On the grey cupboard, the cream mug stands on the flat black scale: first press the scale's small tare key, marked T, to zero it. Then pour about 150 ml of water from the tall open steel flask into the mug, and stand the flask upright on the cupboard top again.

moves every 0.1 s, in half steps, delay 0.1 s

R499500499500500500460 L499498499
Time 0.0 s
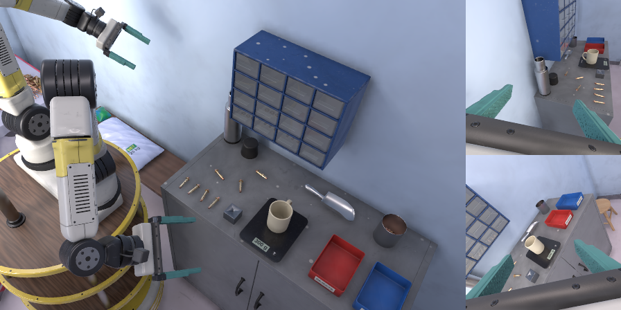C548 R486704361580548536516540410110e419618405 L424692547587547484466533412110e328615491

R501504501499500501460
R508512506497498503460
R520528514493496507500
R534548523487494510460
R546562530484492513460 L497500500
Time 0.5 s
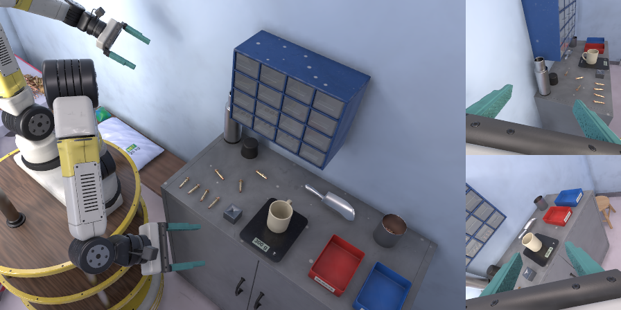C548 R492712365576555535517535408049e421618406 L424692547587547484466533412110e328615491

R553572535483492517460
R556576538481492518461
R556576538479492518500
R555576536479492518500
R555576536480492517500
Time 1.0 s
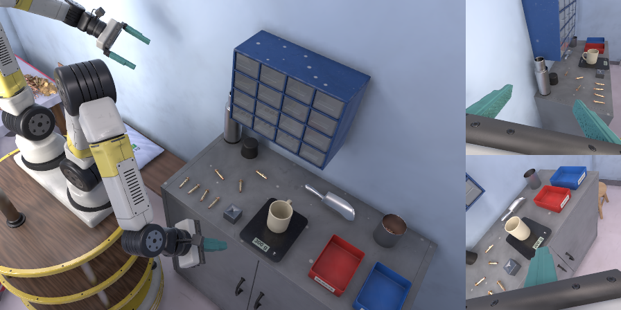C548 R507731375563571530520522404000e429620406 L424692547587547484466533412110e328615491

R556574535480492517500
R556574535481492518500
R556574538481492518500
R555574536479492518500
R552568533480492517500
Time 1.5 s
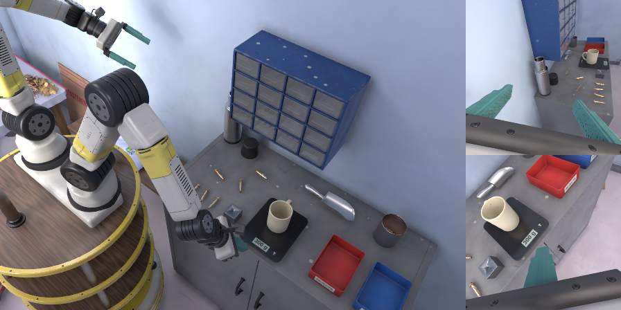C548 R523753385548586520526508404000e446627407 L424692547587547484466533412110e328615491

R546560530483492514500
R534546523487494510500
R521528513491496506500
R508514506
R503504503
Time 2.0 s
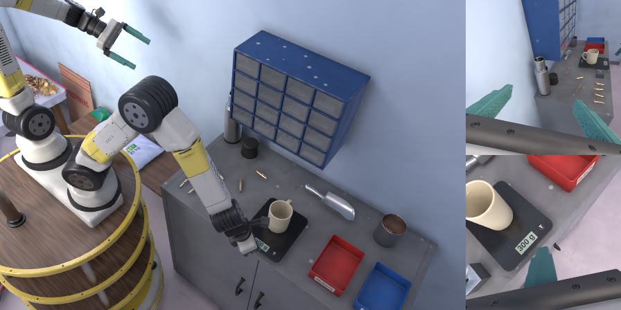C548 R532764391539591513530500405000e458634410 L424692547587547484466533412110e328615491

hold
hold
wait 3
R494496497499500501500
hold
hold
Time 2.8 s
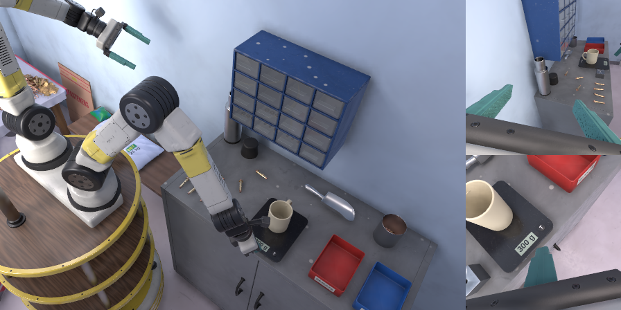C548 R532764390539591512530500405000e458634411 L424692547587548484466533412110e328615491

R499498501
R507504504
R520512506
R538522510
R554530515
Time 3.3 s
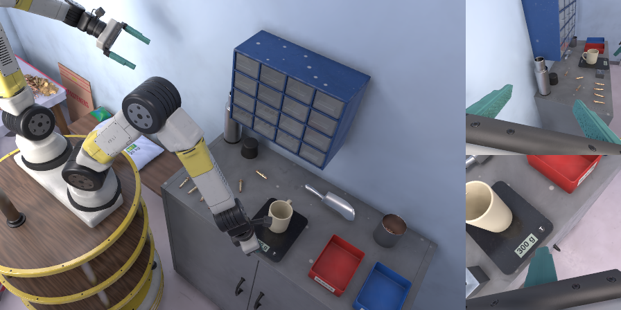C548 R537767392538591512530500405000e462637411 L424692547587547484466533412110e328615491

R559536518
R558534516
R542528512
R524522507
R511520503
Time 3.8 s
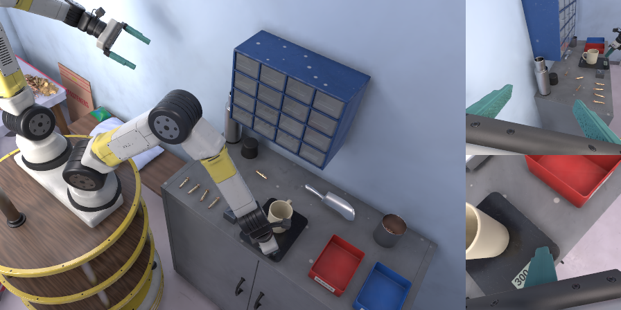C548 R549775395538592512530500405000e473647414 L424692547587548484466533412110e328615491

R504518501
R499516499
R497514500
R497508500e502506487
Re500504489
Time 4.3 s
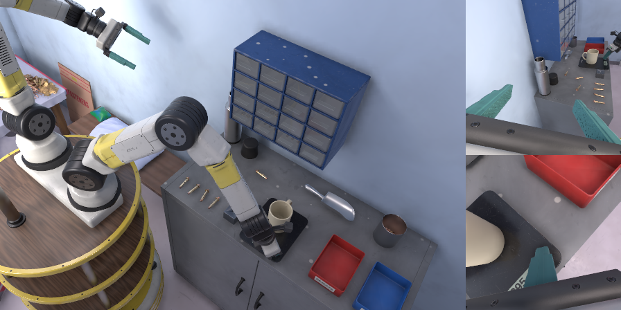C548 R551780396539591512530500405000e474649411 L424692547587547484466533412110e328615491

hold
hold
R497494500
R496480501500500500510
R490458498501498499508
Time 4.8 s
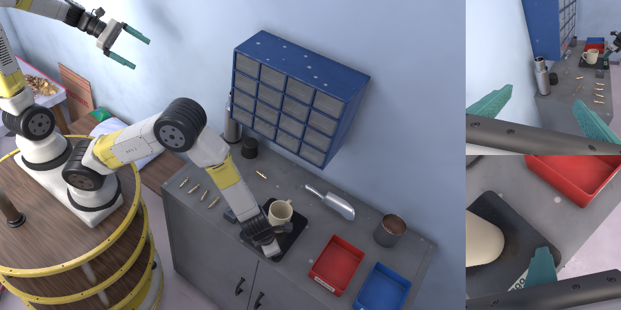C548 R551779396539591512530500405000e473648412 L424692547587548484466533412110e328615491

R482438495501494499531
R462430490501488496500
R441430488503480494540
R431430483503476494540
R431432483503476494540
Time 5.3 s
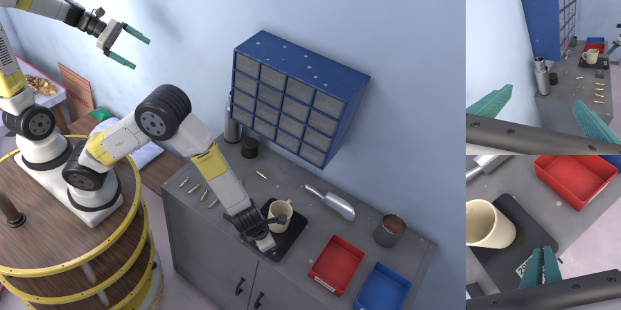C548 R541762393540590518541500409027e459635409 L424692547587548484466533412110e328615491

R429432485504476496540
R429434485504476496540
R438440485504478496527
R448450487503480497514
R463464491503486497500
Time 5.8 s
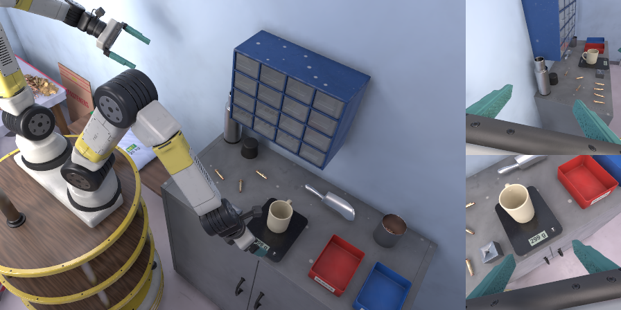C548 R523745389539587529559500420110e443626407 L424692547587548484466533412110e328615491

R476478495501492499500
R487490496
hold
hold
R497498500
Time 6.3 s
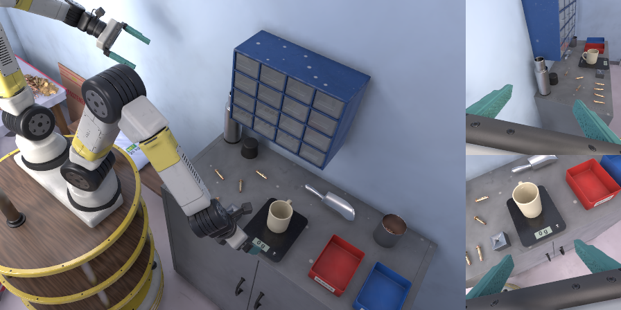C548 R519741388538587532564500423110e441624407 L424692547587548484466533412110e328615491

hold
L499502499
L504512501499498504500
L511524506496494510500
L518536507493490513500
L524550507493488515500
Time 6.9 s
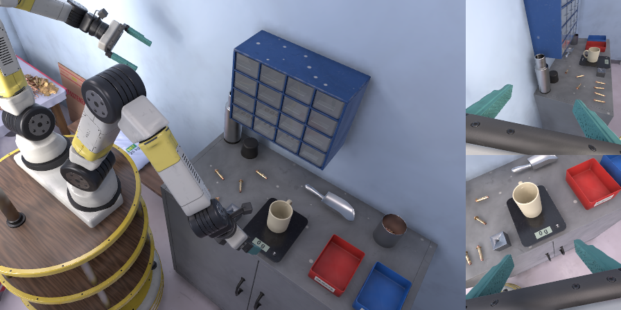C548 R519741389538587532564500423110e440624407 L426696548585551486467530410110e330615494

L530562510494486520500
L534570512494484523500
L538578510493480524500
L541582510494476525500
L544584508498474524500
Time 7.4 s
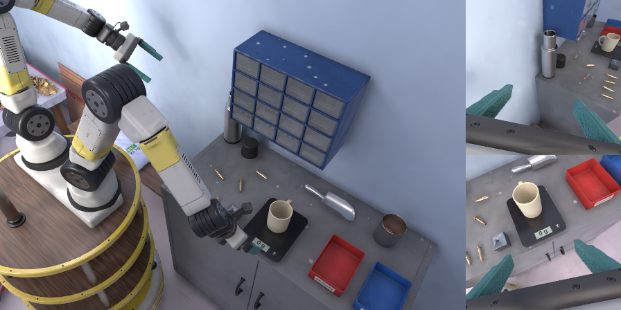C548 R519741389538587532564500423110e440624407 L436715551574567494477517404110e341617503

L545584506503470523500e553514538
L548582504504468521500e557518539
L551576501505468517500e565522538
L557568495507468510500
L560558490511468503500
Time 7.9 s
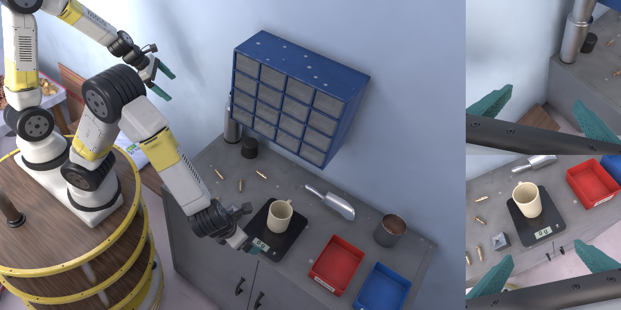C548 R519741389538587532564500423110e440624407 L452740552558580517505517402110e358623513

L561550482513468499500e575530525
R497498500 L561540477513470493500e579532515
L567526466513472485500e576534512
L564518460512474480500e575538511
L560510453510476476500e572538505
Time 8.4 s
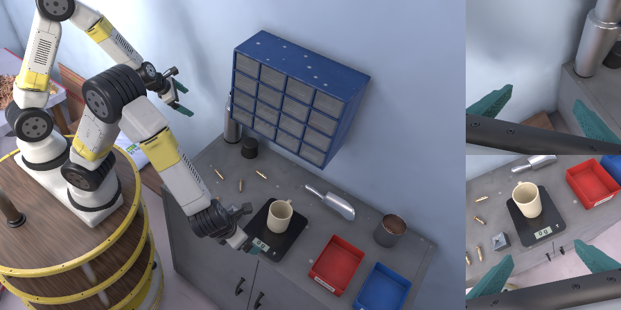C548 R519741389538587532564500423110e440624407 L469750546556573539531525408110e378632517

L557502447506478472500
L552496441505482470500
L545490443503484469500
L538486444502486467500e555538497
L530486445500488469500e550538496
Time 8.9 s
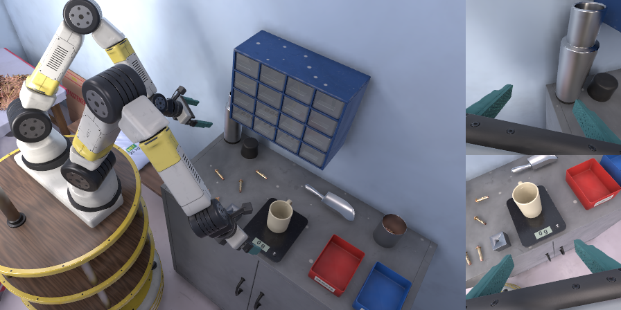C548 R519741389538587532564500423110e440624407 L484749531565555553553518417110e395641516

L525486448499492473500e543532492
L519486454499494476500e535528491
L513486462499494479500e530524493
L507488470497496483500
L505492479497498489500
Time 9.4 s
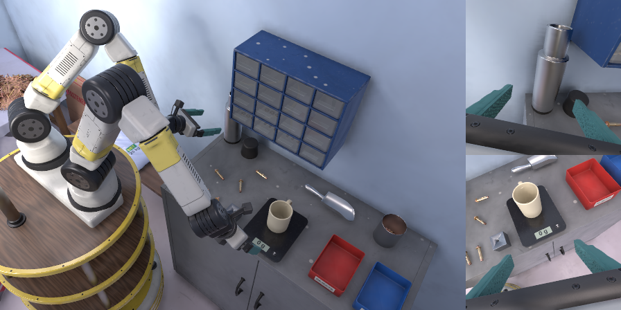C548 R519741389538587532564500423110e440624407 L490746518571540557562503421110e403648514

L500496489
L497496497500500497500
L497498500
hold
hold
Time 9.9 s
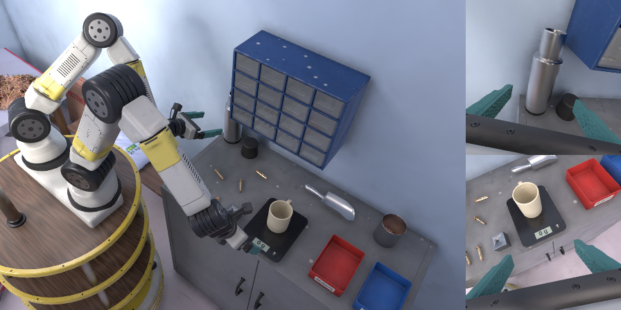C548 R519741389538587532564500423110e440624407 L491746516573538557562500422110e404649514

hold
hold
L496496501
L494496500
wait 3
L501502504
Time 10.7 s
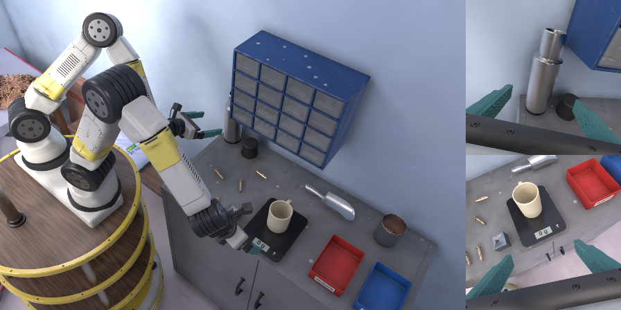C548 R519741389538587532564500423110e440624407 L490745516573538557562500422110e404649514

L510504510
L521510519
L531516529
L539520535
L543522536500500500496
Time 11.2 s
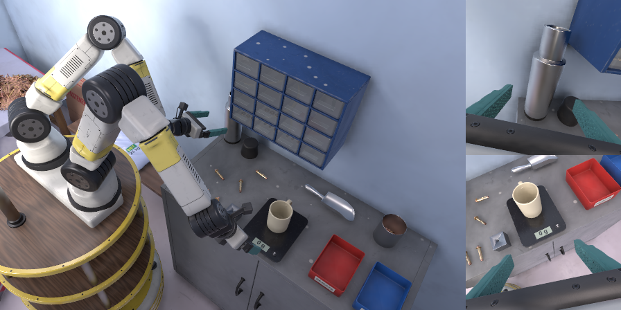C548 R519741389538587532564500423110e440624407 L498749522573538558562500422110e407653517

L543524539
L545522540500500500495
L545522540
L543522539500500500495
L539520535
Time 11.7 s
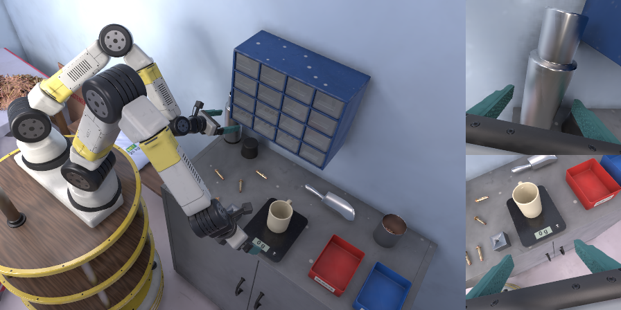C548 R519741389538587532564500423110e440624407 L512757534572538558563501422104e412663521

L534516529500502497500
L522512520
L513506513500500500500
L506500506
L499498501
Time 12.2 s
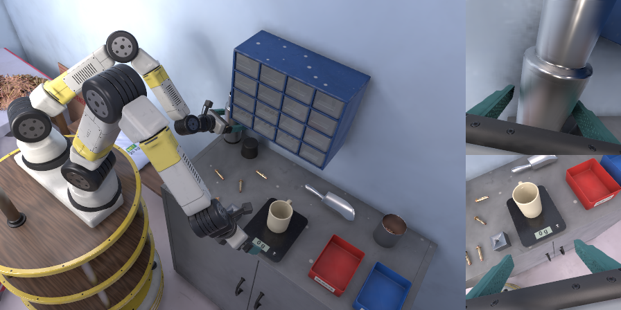C548 R519741389538587532564500423110e440624407 L517759539572538558562500422104e414668522

hold
L497498500500500500460
L497498500500500500460
L497498500500500500460
hold
L497498500501500499460
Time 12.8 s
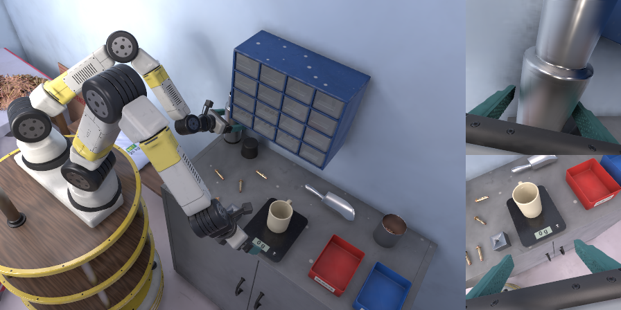C548 R519741389538587532564500423110e440624407 L517759539572538558562500422078e414668522

L499498499501500499460
L497498500499500499490
L497498500499500499490
L497498500500500500490
hold
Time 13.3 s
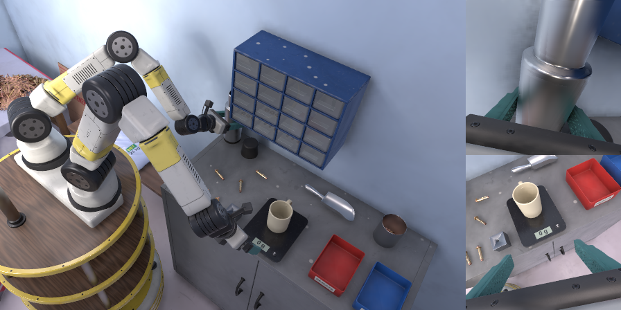C548 R519741389538587532564500423110e440624407 L517759539572537558562501422074e414668522

hold
hold
hold
L492488494
L485478484
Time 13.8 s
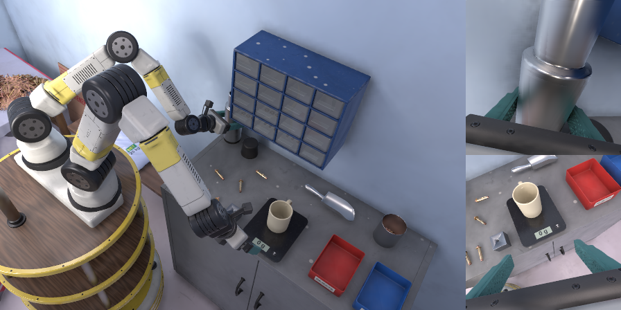C548 R519741389538587532564500423110e440624407 L516759538572538558562500422074e414668522

L474470467499504499500
L457470450500510500500
L443478436501512499500
L437484424501514499500e486468486
L438488418501516499500e489470483
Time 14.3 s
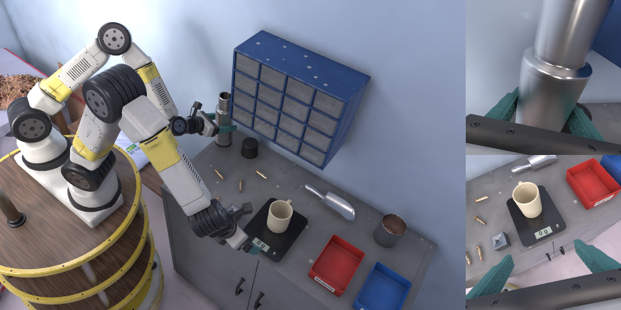C548 R519741389538587532564500423110e440624407 L503754521578538550554500416074e409659520

L440488416503518500500e493476482
L462488409507520502500e505484470
L491486402514520503500
L528490408520520506500
L559492423525518506500
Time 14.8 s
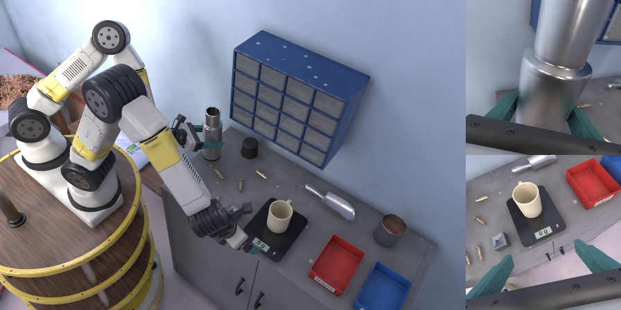C548 R519741388538587532564500423110e440624407 L499752499584536540539511408074e411655511

L576492435527516505500
L580492439525516506500
L581492443525516506500
L583492445527516505500
L583492442528516506500
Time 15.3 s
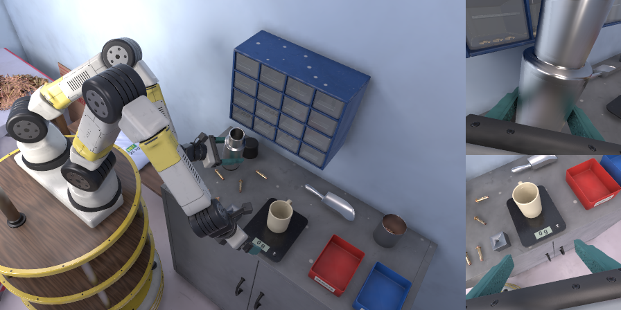C548 R519741389538587532564500423110e440624407 L523752483588531536524536410074e422662496

L583490442527514507500e529530438
L583490442525514506500e526534438
L581492443527516505500e526540441
L583492445527516505500
L581492446528514506500
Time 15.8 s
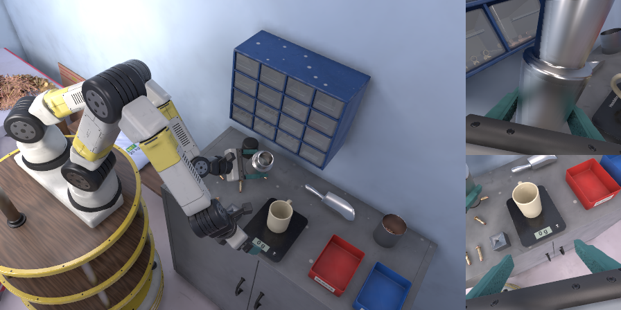C548 R519741389538587532564500423110e440624407 L546751467591528531509559420074e429672479

L567496457528512506500
L547504471530510505500
L524514493533506502500
L508522509535502499500
L500524517537500501500
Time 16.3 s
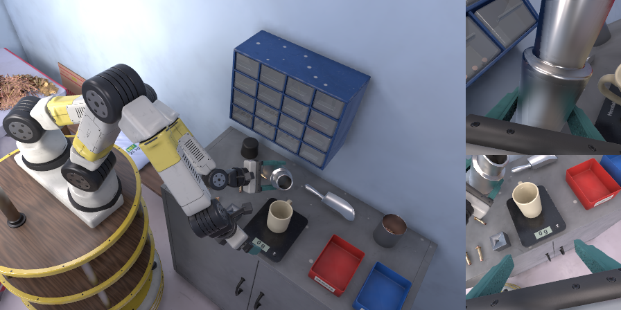C548 R519741389538587532564500423110e440624408 L558755461592522532502580441074e433685468

L497522517534500500500
L496516513525500500500
L494512508517500500500
L497500503510500499500
L497496500
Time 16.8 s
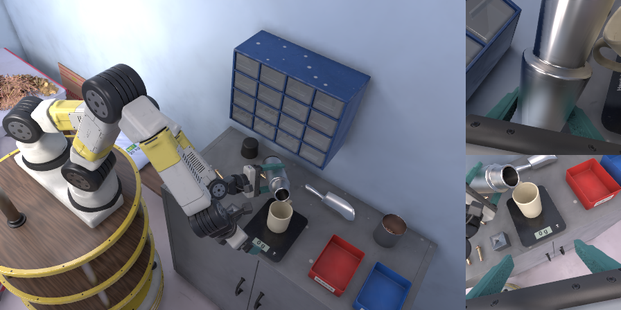C548 R519741389538587532564500423110e440624408 L558761464592515536501591459074e434691464

L497496500503500500500
hold
hold
L497490500506500500500
L497486503508500500500
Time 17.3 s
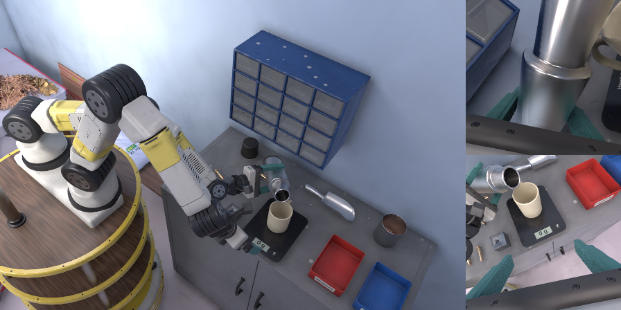C548 R519741389538587532564500423110e440624408 L558760464592515537501592462074e434692464

L496480504513500499500
L496478504517500500500
L497478503518500502500
L497478503517500500500
L497480503516500499500
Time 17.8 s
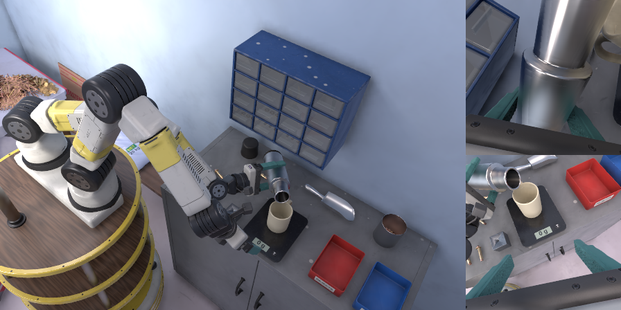C548 R519741389538587532564500423110e440624408 L558756465592510538500597475074e434690462

L496482501513500499500
L497482500510500499500
L497484500508500500500
L499486501508500500500
L499488501507500499500
